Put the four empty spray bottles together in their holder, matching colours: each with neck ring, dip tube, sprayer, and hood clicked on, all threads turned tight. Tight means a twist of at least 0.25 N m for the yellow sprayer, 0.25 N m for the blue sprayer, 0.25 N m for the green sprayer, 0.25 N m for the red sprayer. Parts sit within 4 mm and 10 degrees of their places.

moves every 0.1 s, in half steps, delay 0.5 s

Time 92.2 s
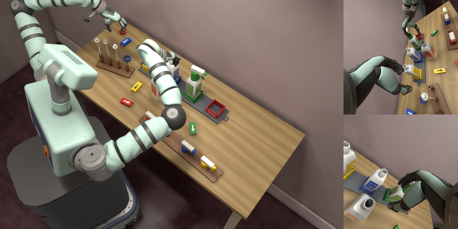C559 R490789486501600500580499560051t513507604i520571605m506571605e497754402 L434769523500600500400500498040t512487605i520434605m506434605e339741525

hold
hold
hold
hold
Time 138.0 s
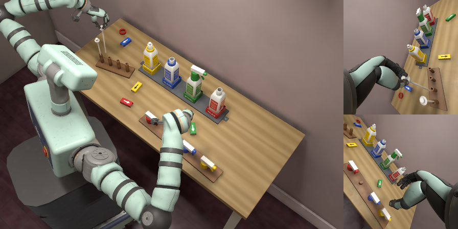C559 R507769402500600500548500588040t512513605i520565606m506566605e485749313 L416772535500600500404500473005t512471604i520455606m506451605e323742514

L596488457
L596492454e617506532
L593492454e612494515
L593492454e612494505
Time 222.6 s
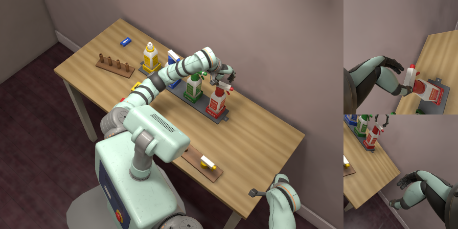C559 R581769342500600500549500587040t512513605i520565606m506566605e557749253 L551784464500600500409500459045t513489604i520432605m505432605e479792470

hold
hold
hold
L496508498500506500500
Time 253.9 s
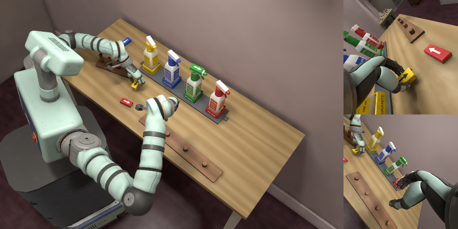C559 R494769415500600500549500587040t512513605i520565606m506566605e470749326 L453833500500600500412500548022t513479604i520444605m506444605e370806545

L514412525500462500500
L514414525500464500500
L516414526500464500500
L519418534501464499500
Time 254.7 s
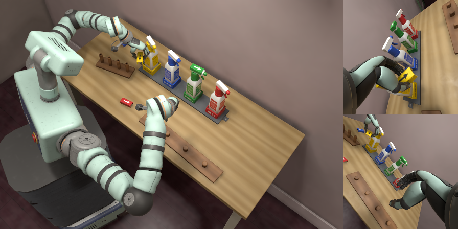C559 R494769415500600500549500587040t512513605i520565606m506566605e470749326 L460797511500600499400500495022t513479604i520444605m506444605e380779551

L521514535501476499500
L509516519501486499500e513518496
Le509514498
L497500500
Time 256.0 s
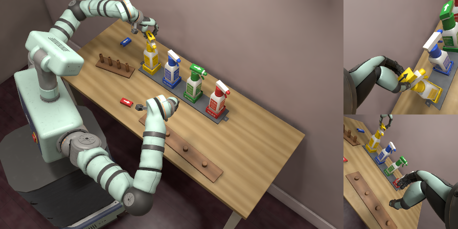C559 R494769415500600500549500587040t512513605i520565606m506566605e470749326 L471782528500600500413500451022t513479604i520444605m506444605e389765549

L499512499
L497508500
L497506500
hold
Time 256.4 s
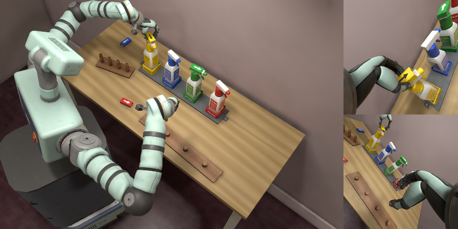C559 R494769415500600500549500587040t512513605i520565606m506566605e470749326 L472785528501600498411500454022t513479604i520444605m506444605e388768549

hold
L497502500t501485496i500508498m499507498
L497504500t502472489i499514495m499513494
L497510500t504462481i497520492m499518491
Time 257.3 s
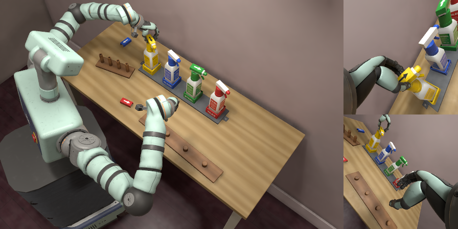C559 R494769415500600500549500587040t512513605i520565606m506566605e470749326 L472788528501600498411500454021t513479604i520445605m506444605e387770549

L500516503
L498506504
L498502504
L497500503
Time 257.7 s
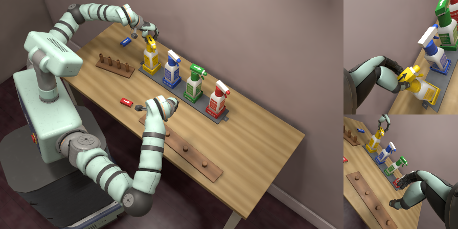C559 R494769415500600500549500587040t512513605i520565606m506566605e471749326 L471789528502600498411501454020t512477604i518445605m505445604e387771549

L496500501
hold
L497500500
L497500500
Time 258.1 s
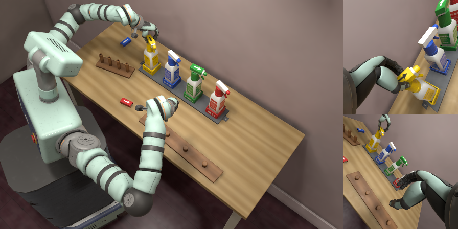C559 R494769415500600500549500587040t512513605i520565606m506566605e471749326 L472789528501600498411500454020t512478604i518445605m505445604e387771549

Lt504469487i499516495m500515494
Lt501489497i500506498m500505498
L497498500t500501500i500499500m499500500
Lm499499500
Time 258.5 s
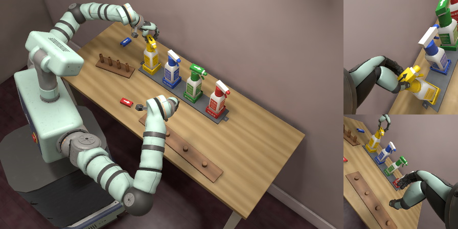C559 R494769415500600500549500587040t512513605i520565606m506566605e470749326 L472788528501600498411500454020t512478604i518445605m505445605e387770549

L499496501t500501500i499498500m500498500
L497494500t500501500i500498500m500498500
L497490500t500505500i500494500m500494500
L496474501500504500500t500510500i501489500m500489500
L493458504500508500500
L479454521501518499500i501494500m501494500
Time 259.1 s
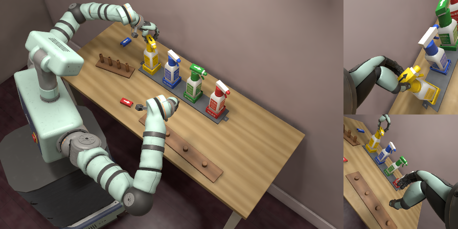C559 R494769415500600500549500587040t512513605i520565606m506566605e470749326 L472788528501600498411500454024t512481604i518443605m505444605e387770549

L464462543500526500500i501498500
L450488558500532500500t501500500
L444516566500536500500e437538516
L445542565500538500500
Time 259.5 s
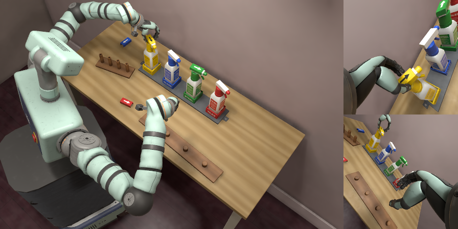C559 R494769415500600500549500587040t512513605i520565606m506566605e470749326 L472786528501600498411500455035t512485604i518437605m505437605e387768549

L452560557501538501500
L456570550503536500500
L459572547501536499500
L461574546501538501500
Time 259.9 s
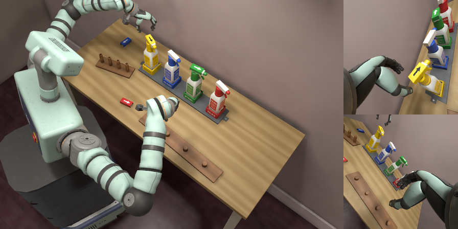C559 R494769415500600500549500587040t512513605i520565606m506566605e470749326 L465779536501600498404500472047t512491604i520431605m506431605e378768552

L461574546501538501500
L461574546503536500500e486550491
L461574546503536500500
L461574546501538501500
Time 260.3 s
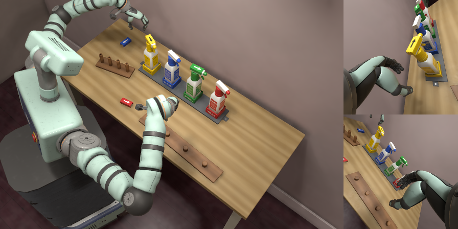C559 R494769415500600500549500587040t512513605i520565606m506566605e470749326 L454792550500600498400500500046t513490604i520431605m506431605e364779554

L459572544501538501500
L462574542503536500500
L465572539503534500500
L473562530503530500500
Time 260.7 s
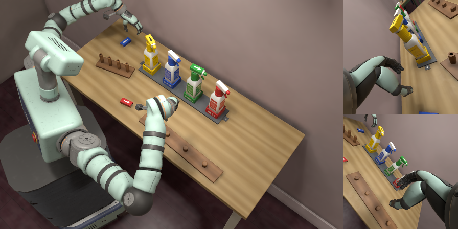C559 R494769415500600500549500587040t512513605i520565606m506566605e470749326 L446809560500600499404501528046t513490604i520431605m506431605e357789553

L482550519503524500500
L491526508501514501500
hold
hold
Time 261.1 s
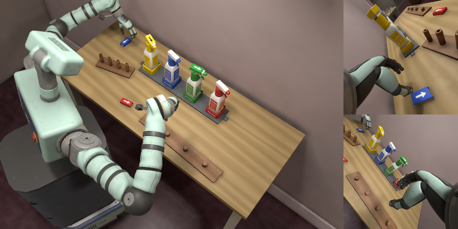C559 R494769415500600500549500587040t512513605i520565606m506566605e470749326 L437826570500600499416501554046t513490604i520431605m506431605e357797550

L499496499
hold
hold
hold
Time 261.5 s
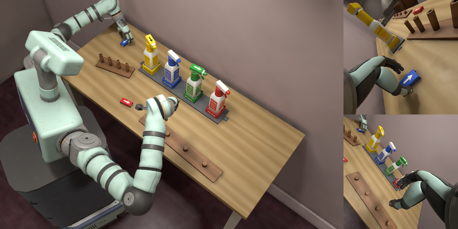C559 R494769415500600500549500587040t512513605i520565606m506566605e470749326 L433837575500600499427501568046t513490604i520431605m506431605e361800549

hold
hold
L499496496
hold
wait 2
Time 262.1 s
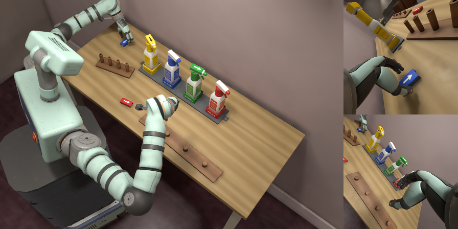C559 R494769415500600500549500587040t512513605i520565606m506566605e470749326 L433837575500600500427500568046t513490604i520431605m506431605e362800549

L499510499500498497500t500494500i500505500m500505500
L499522499t500488500i500511500m500511500
L496520498500498500500t500488500i500512500m500512500
L497510497t500495500i500505500m500505500
Lt500496499i500502499m500502499
L499498499t500492498i500503499m500503499
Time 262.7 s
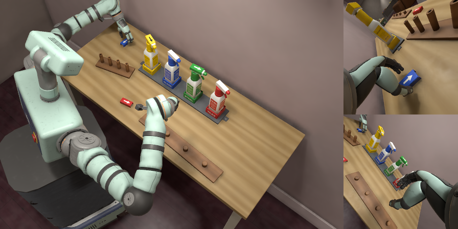C559 R494769415500600500549500587040t512513605i520565606m506566605e470749326 L433837575500600500427500568046t513490604i520431605m506431605e361800549

Lt501489497i500505498m499505498
L499492499i499505499
L502476496500496500500i499506499m500505499
L505456493500492500500
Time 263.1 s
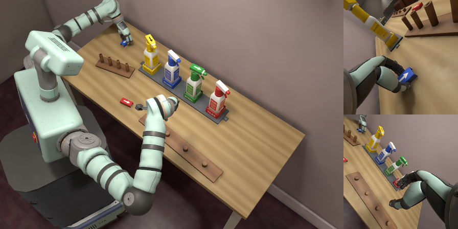C559 R494769415500600500549500587040t512513605i520565606m506566605e470749326 L433841575500600500425500567025t513480605i520442605m506442605e361802548

L512440484500484500500
L523430472500476500500
L532420461500470500500
L539414454500468500500
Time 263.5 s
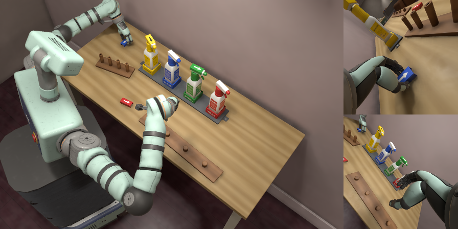C559 R494769415500600500549500587040t512513605i520565606m506566605e470749326 L433841575500600500425500566022t513478604i520442605m505442604e361802548

L542412451499466499500
L542410451499466499500e518468508
L542410451499466499500
L544410450499466499500
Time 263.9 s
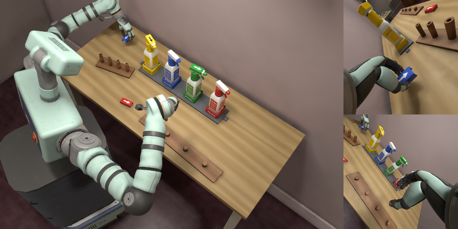C559 R494769415500600500549500587040t512513605i520565606m506566605e470749326 L437828571500600500416500555022t513478604i520443605m506443605e358798550

L544410450499464499500
L542410451499464499500
L545412449499466499500
L548416446499466499500
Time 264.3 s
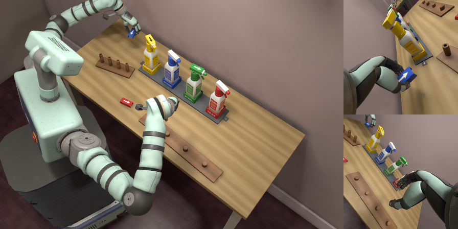C559 R494769415500600500549500587040t512513605i520565606m506566605e470749326 L447808560500600500405500532022t513478604i520443605m506443605e359790552

L554432438500464500500
L562450428500464500500
L568474423499466499500e589476471
L571494420499466499500
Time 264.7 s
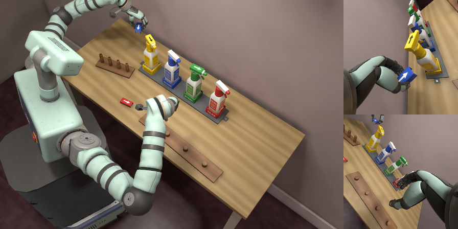C559 R494769415500600500549500587040t512513605i520565606m506566605e470749326 L457789550500600500400500505022t513478604i520443605m506443605e367779554

L571504420499464499500
L571504420500464497500
L569504422500466497500
L564506427499470499500
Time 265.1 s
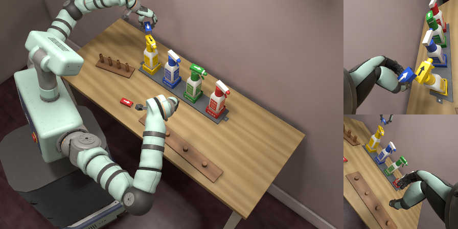C559 R494769415500600500549500587040t512513605i520565606m506566605e470749326 L470777535499600500402499479022t513478604i520443605m506443605e382767551

L550512442499474499500
L536518460500480500500
L517512480499488499500
L502504496500496497500
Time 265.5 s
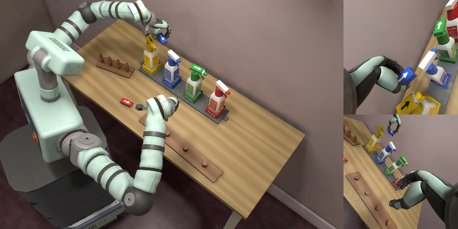C559 R494769415500600500549500587040t512513605i520565606m506566605e470749326 L487778518500600500412500453022t513478604i520443605m506443605e402762541

hold
hold
hold
hold
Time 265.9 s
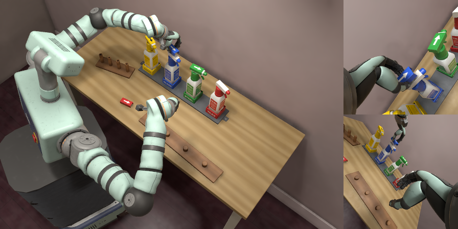C559 R495769415500600500549500587040t512513605i520565606m506566605e470749326 L498781506499600500421499438022t513478604i520443605m506443605e416758529

hold
hold
hold
Lt500491498m499505498
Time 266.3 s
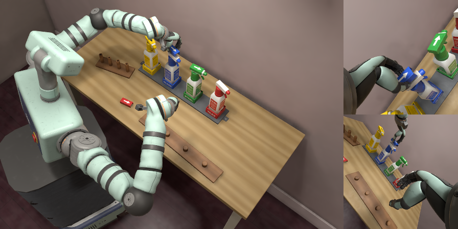C559 R494769415500600500549500587040t512513605i520565606m506566605e470749326 L498781506501600500422501438022t513478604i520443605m506443605e416758528

hold
L494498503
hold
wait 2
L496506501501504499500
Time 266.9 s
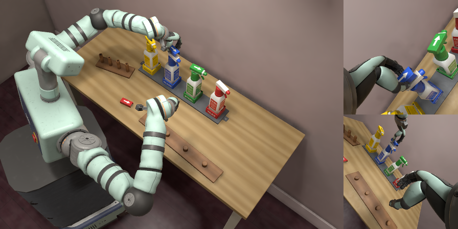C559 R494769415500600500549500587040t512513605i520565606m506566605e470749326 L498781506501600500422500438022t513478604i520443605m505443605e416758528

L496514501502506496500
L496514501
L496514501
L496514501
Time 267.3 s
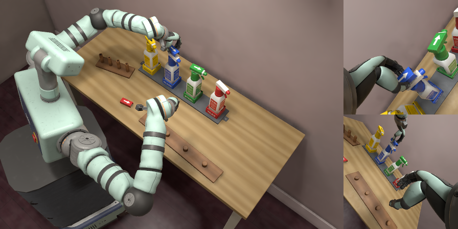C559 R494769415500600500549500587040t512513605i520565606m506566605e470749326 L497781507501600500422500438022t513478604i519443605m505443605e416758529

L497512500
L497508500
L497506500
hold
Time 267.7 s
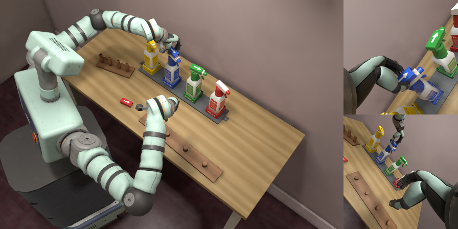C559 R494769415500600500549500587040t512513605i520565606m506566605e470749326 L497785507502600501420502440022t513478604i519443605m505443605e415761530

hold
hold
L496500501t502480494i499510497m500510496
L496504501t503468486i498517494m500516493
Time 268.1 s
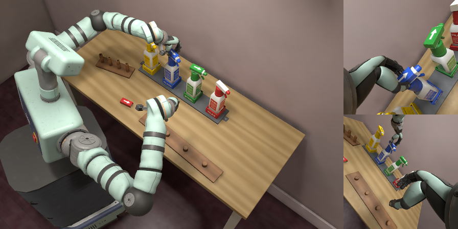C559 R494769415500600500549500587040t512513605i520565606m506566605e470749326 L497788507502600501420502440022t513478604i519443605m505443605e415763530

L496508501t504463482i498519493m499518491
L497516503i498520492m499519491
L499522501
L499528501t505463481i498520493m500518492
L499528501
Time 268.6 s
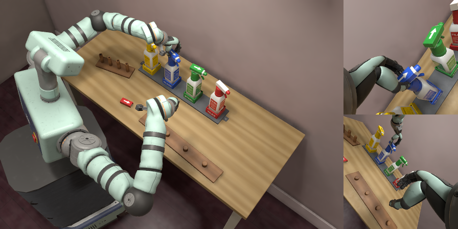C559 R494769415500600500549500587040t512513605i520565606m506566605e470749326 L497788507502600501420502440021t513478604i519443605m505443604e415763530

hold
L500514503
L499504501
L499500501
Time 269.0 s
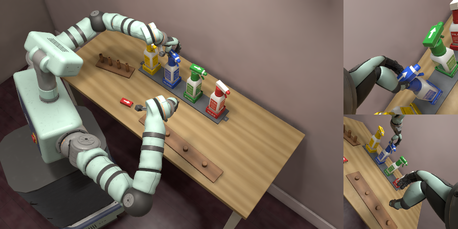C559 R494769415500600500549500587040t512513605i520565606m506566605e470749326 L497789507503600501420503440020t513476604i520443605m506443604e415764531

L499498501
L497498500
hold
hold
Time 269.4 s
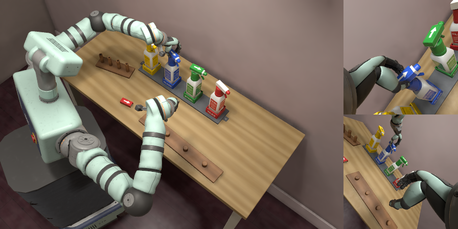C559 R494769415500600500549500587040t512513605i520565606m506566605e471749326 L497789507503600501420503440020t514476604i522443605m508443604e415764531

hold
hold
hold
R483516517t500499500i500502500m500502500 L497498500t503471487i497515495m497514495
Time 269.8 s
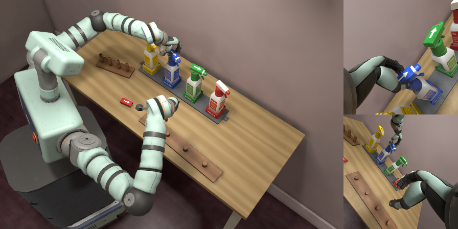C559 R494769415500600500549500587040t512513605i520565606m506566605e470749326 L497789507502600501420502440020t514476604i522444605m508443604e415763530

R465536536t500497500i500504500m500503500 L497496500t501489497i499505499m499505499
R455548548 Lt500501500i500499500m501500500
R450554555 L497494503t500501500i500499500m501499500
R446560559500498500500 Lt500501500i500498500m501498500
R443562562 L497490500t500501500i500498500m500498500
R441562563 L494472500500504500500t500506500i500495500m500495500
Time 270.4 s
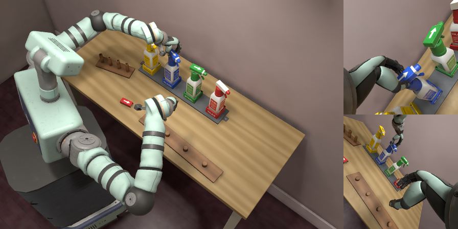C559 R492772418500600500549500587042t512512605i520566606m506567606e471750327 L497788507502600501420502440021t514477604i521443605m507443604e415763530

R441562563 L487458504500506500500t499509500i499493500m499492500
R441562563 L463454509500510500500t499507500i499495500m498495500
R441564563 L438456518500516500500m498498500
R441562563501498499500 L417464524499522501500e441504551
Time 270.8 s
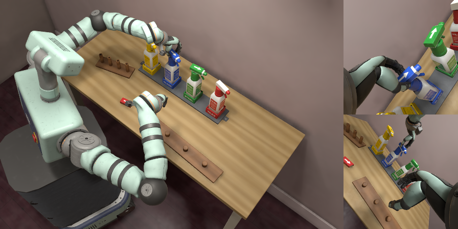C559 R482785430500600499549501587046t512510605i521569606m506569605e481755336 L497788507502600501420502440026t514480604i522441605m508441605e415763531

R441562563 L402472529499524501500i499500500m499500500e425508557
R443564562 L393476531499524501500
R443564562 L392478529500526503500
R443562559 L392478529500526503500t500499500
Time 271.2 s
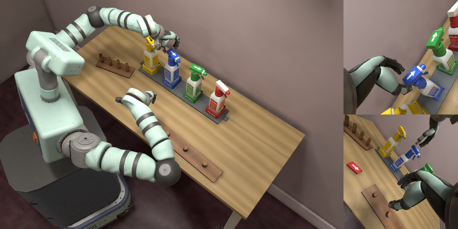C559 R470800444500600499548501587046t512510605i521569606m506569605e491764355 L492780508502600501416502445040t513487604i521435605m507434605e412759533

R444562558e476566584 L392478529500526503500
R449562557501498501500e471568572 L392476529500526503500
R453562550 L394476528498526504500
R465556536 L398480527498524504500
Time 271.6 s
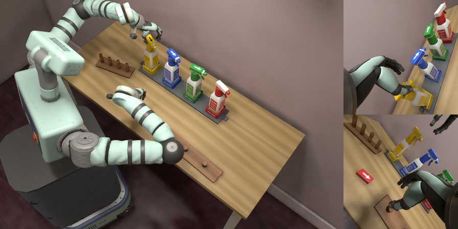C559 R457814458500600500548500588046t512510605i521569606m506569605e495774378 L471774515503600500408502461041t513488604i520434605m506434605e395759545

R477544523501500499500 L405484526500522503500e391494495
R490526509 L421494520500520503500
L441504512500516503500
L467504505
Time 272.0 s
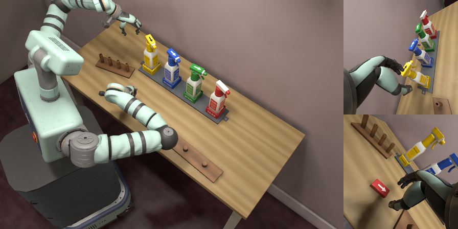C559 R445829471500600499547501588046t512510605i521569606m506569605e490787398 L448770522502600500402502480040t513487604i520434605m506434605e371758553

hold
hold
hold
hold
